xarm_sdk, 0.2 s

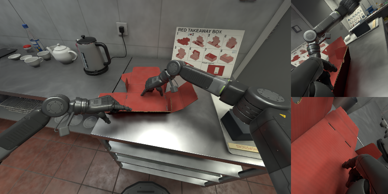R 608 -34 812, 18 -1 -98, 1 100 -1, 73, tips 14 -13 122, 15 108 123, 6 44 74, -10 40 66, -21 39 60. L 425 122 864, 15 -44 -89, -27 85 -46, 72, tips 15 12 123, 15 -106 123, 6 -44 75, -10 -40 66, -21 -39 59. Base. Head 0 38. Camera 149 1 1277, 69 0 -73, 1 -100 0
right.set_servo_cartesian([607.9, -33.9, 811.7, -179.5, 10.6, 179.5])
right.set_gripper_position(650)
right.move_thumb(14.3, -12.6, 122.5)
right.move_index(15.2, 108.0, 122.7)
right.move_middle(6.2, 43.6, 74.3)
right.move_ring(-9.7, 40.2, 66.2)
right.move_little(-21.2, 39.3, 59.9)
left.set_servo_cartesian([425.0, 122.0, 864.2, -152.6, 0.4, -162.2])
left.set_gripper_position(633)
left.move_thumb(15.3, 12.0, 123.1)
left.move_index(14.9, -105.6, 123.5)
left.move_middle(6.0, -43.6, 74.5)
left.move_ring(-9.9, -40.1, 66.3)
left.move_little(-20.9, -38.7, 59.4)
base.move(0.0, 0.0, 0.0)
head.move(0.4, 38.1)

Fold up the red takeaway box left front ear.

right.set_servo_cartesian([605.4, -34.0, 795.4, -180.2, 9.7, 179.8])
right.set_gripper_position(517)
right.move_thumb(18.9, -5.2, 124.5)
right.move_index(17.2, 109.3, 121.6)
right.move_middle(6.2, 43.6, 74.4)
right.move_ring(-9.7, 40.2, 65.5)
right.move_little(-20.9, 39.3, 59.1)
left.set_servo_cartesian([439.6, 124.9, 863.7, -152.7, 0.0, -158.4])
left.set_gripper_position(631)
left.move_thumb(15.8, 12.0, 123.5)
left.move_index(14.9, -105.0, 124.2)
left.move_middle(6.0, -42.8, 74.6)
left.move_ring(-9.3, -40.2, 66.1)
left.move_little(-20.9, -39.1, 59.2)
